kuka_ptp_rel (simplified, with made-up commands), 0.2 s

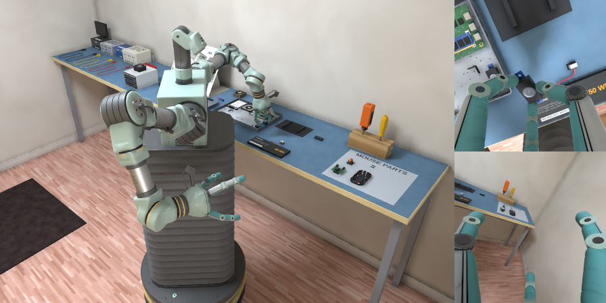R joints 32 136 -108 118 15 96 85, 177 -486 1100, 88 47 -8, 47 -88 -4, 142, tips 0 -82 147, 71 41 147, -71 41 147. L joints 97 67 -107 138 -143 99 6, 390 314 909, 26 10 -96, 77 -62 14, 35, tips 0 18 145, 28 -13 147, -27 -11 147. Torso joints 346. Base. Camera 137 -1358 1788, 3 84 -53, 100 -4 -1

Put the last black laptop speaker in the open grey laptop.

L: PTP_REL {A1 2.34, A2 8.89, A3 -1.69, A4 -0.22, A5 2.70, A6 2.77, A7 -12.59}
L: GRIP(20.4)
L: SET_index({index_x -1.1, index_y -0.3, index_z -1.0})
